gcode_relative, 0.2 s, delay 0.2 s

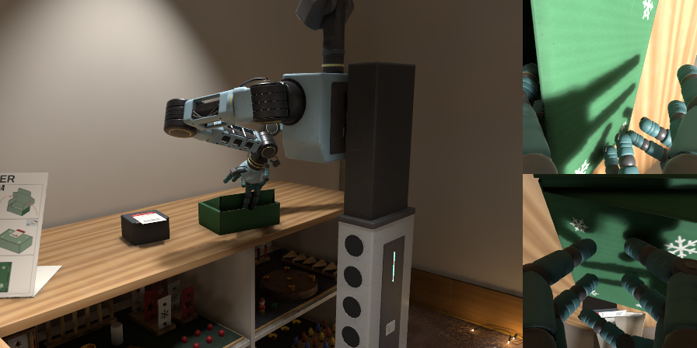R 441 -52 887, -1 42 -91, -99 13 7, 23, tips 18 -19 131, 19 20 131, -19 19 131, -19 -19 131. L 421 21 877, 59 -2 -80, 80 -5 59, 112, tips 19 66 131, 19 -66 131, -19 -67 131, -19 66 131. Base. Camera -744 1054 1230, 70 -69 -18, -70 -72 0

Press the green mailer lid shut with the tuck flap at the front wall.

T1 G91 G1 X-0.6 Y0.2 Z-1.4 A0.0 B0.0 C0.0 S32.9
T1 M100 (index) 0.0 -1.3 -0.2
T2 G91 G1 X-5.4 Y1.1 Z7.1
